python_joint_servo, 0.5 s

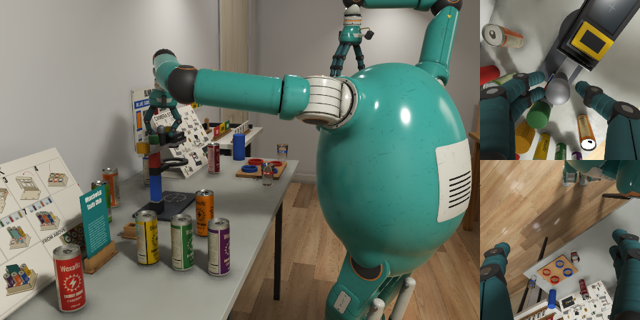R joints 7 146 44 115 -26 89 141, 242 -183 462, 0 0 -100, 0 100 0, 126, tips 0 -75 146, 12 74 147, -12 74 147. L joints 87 66 -61 73 -92 92 -90, 582 350 269, 16 0 -99, -43 -90 -7, 39, tips 0 29 145, 12 -27 146, -12 -27 147. Torso joints 483. Base. Camera -602 1010 523, 74 -62 -25, -64 -77 0
right.servo_j([0.114, 2.549, 0.761, 2.006, -0.447, 1.552, 2.460])
right.gripper.move(0.126)
right.move_thumb(0.000, -0.075, 0.146)
right.move_index(0.012, 0.074, 0.147)
right.move_middle(-0.012, 0.074, 0.147)
left.servo_j([1.514, 1.150, -1.070, 1.268, -1.604, 1.599, -1.571])
left.gripper.move(0.039)
left.move_thumb(0.000, 0.029, 0.145)
left.move_index(0.012, -0.027, 0.146)
left.move_middle(-0.012, -0.027, 0.147)
torso.move(0.483)
base.move(0.000, 0.000, 0.000)

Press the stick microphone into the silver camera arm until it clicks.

right.servo_j([0.114, 2.549, 0.762, 2.006, -0.446, 1.552, 2.461])
left.servo_j([1.600, 1.229, -1.026, 1.371, -1.542, 1.727, -1.510])
left.gripper.move(0.038)
left.move_thumb(0.000, 0.028, 0.146)
left.move_index(0.012, -0.028, 0.146)
left.move_middle(-0.012, -0.028, 0.147)
